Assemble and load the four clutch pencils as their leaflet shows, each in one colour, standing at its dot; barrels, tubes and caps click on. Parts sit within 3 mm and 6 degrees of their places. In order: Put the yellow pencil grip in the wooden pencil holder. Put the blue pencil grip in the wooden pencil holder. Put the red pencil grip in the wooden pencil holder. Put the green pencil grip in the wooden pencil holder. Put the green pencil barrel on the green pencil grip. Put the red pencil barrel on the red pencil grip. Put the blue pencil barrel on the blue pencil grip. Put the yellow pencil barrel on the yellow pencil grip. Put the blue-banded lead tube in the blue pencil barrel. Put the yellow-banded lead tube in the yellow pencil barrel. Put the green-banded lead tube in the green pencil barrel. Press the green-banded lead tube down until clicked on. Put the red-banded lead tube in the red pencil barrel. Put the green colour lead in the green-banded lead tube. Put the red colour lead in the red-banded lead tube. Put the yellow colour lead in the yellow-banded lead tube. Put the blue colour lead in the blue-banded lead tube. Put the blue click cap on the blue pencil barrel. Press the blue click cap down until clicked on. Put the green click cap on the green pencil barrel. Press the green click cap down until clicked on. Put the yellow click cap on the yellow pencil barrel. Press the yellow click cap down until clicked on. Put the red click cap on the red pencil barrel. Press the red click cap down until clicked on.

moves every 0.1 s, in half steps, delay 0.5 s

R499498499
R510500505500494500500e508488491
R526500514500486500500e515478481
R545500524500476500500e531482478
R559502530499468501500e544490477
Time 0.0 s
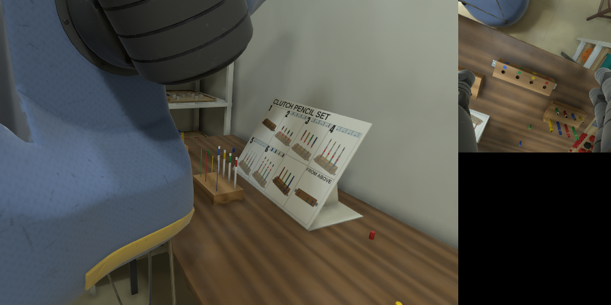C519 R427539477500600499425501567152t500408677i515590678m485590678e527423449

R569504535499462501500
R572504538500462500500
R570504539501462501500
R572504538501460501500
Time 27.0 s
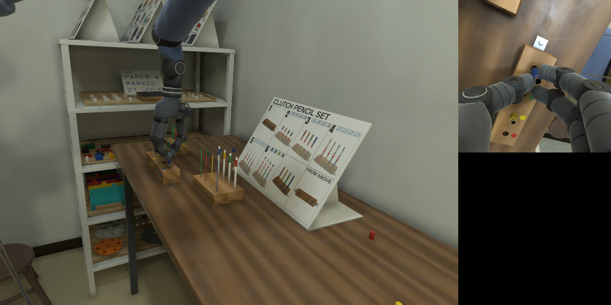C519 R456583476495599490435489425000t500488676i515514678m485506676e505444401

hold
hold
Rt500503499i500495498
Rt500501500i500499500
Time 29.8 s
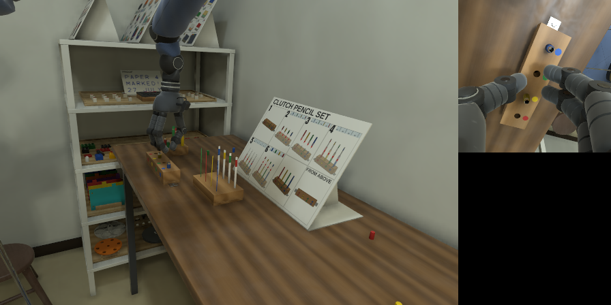C519 R452578491495599490435490425020t500478677i515521679m485521678e499441413

R471488606
R472488602504500498500
R474494590505500497500
R476504579
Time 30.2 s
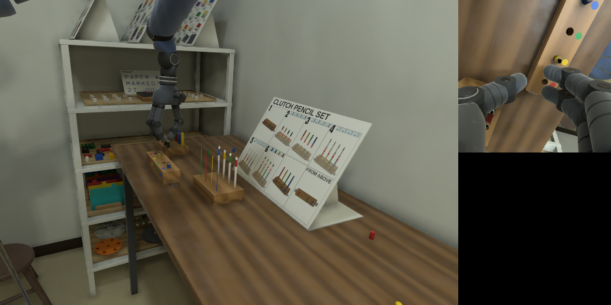C519 R446576514496600491435491425020t500478677i515521679m485521678e487442430

R481518560
R489532535
R494532516
R499520504
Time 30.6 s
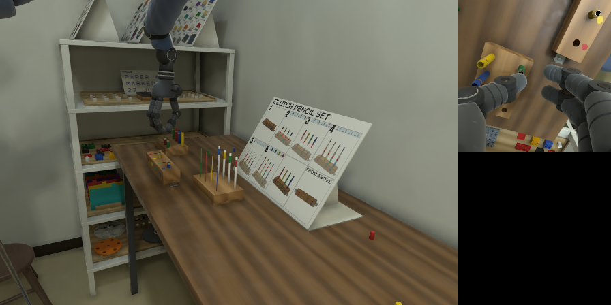C519 R440574535498600492435492424020t500478677i515521679m485521678e475444445

hold
hold
hold
hold
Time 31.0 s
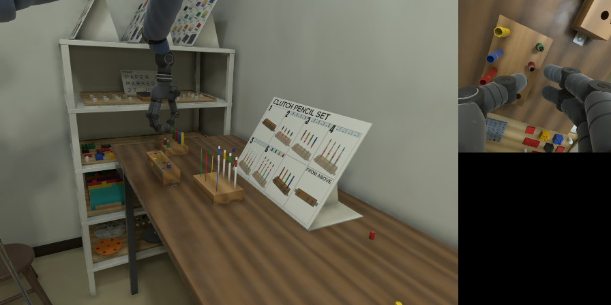C519 R438580544498600492435493424020t500478677i515521679m485521678e469450453

R497512500
R497524500
R498530499e495520512
R498528499
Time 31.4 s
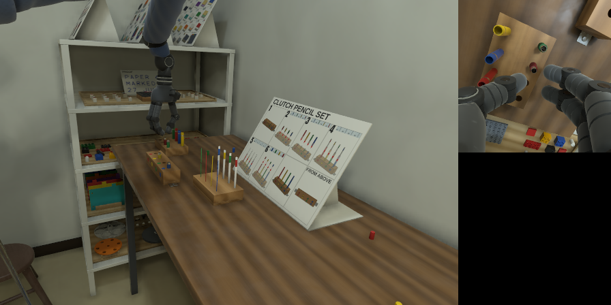C519 R438581544498600493435494424020t500478677i515521679m485521678e469450453

R497526497
R497522497
R497512500
hold
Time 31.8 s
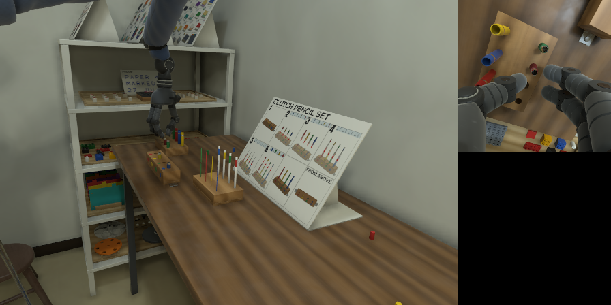C519 R438585544498600493435494424020t500478677i515521679m485521678e469453454

hold
R498496499
hold
hold
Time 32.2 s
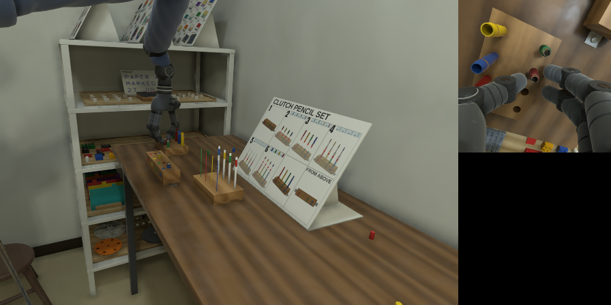C519 R438590544498600493435494424020t500478677i515521679m485521678e469455455

hold
R498498499
hold
hold
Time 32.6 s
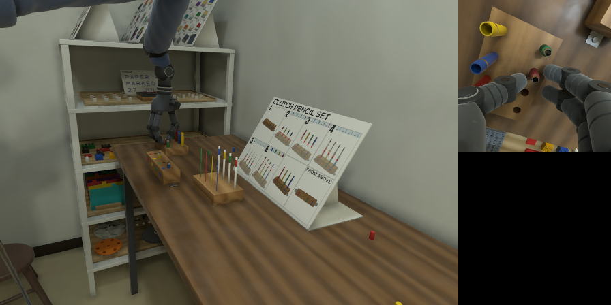C519 R438590544498600493435494424020t500478677i515521679m485521678e469455455

hold
Rt500505500i500494499m500496500
hold
Rt500505500i500494500
Rt500505500i500495500m500496500
Rt500505500i500495500m500496500
Rt500505500i500495500m500496500
Rt500500499i500499500m500496501
Rt500499499i500500499m500496500
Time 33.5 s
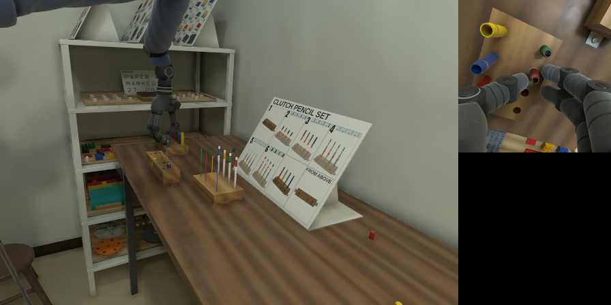C519 R438590544498600493435494424012t500482677i515516678m485518678e469455455

Rm500495500
Rt500502499i500497499m500499499
Rt500505499i500495499m500498499
Rt500508497i500493498m500497498
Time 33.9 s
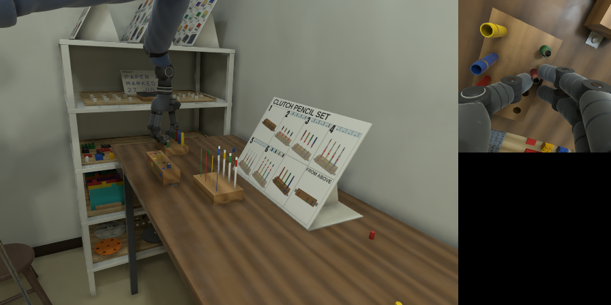C519 R438590544498600493435494424005t500486677i515514679m485513678e469455455

Rt500508497i500492497m500496498
R498492499
R498482499
R497470500
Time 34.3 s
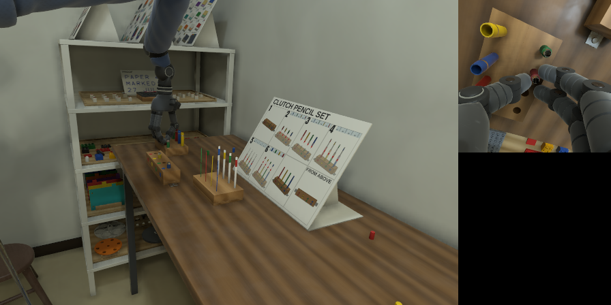C519 R438590544498600493435494424004t500485676i515513678m485510678e469455455

R497462500
R498452496498500499500
R498440490
R496440476
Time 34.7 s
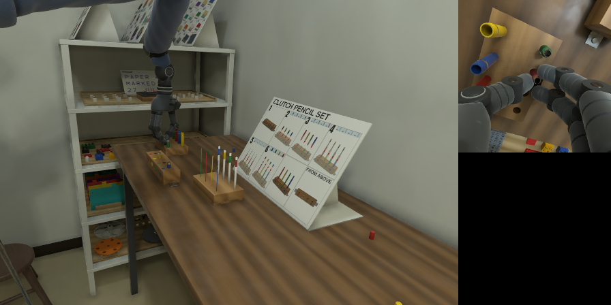C519 R438589544498600493435494424000t500487676i515513678m485506676e470454454

R496452449499500502500
R498472425496500502500
R496486411496500502500e544480448
R495496407496500502500e545486446
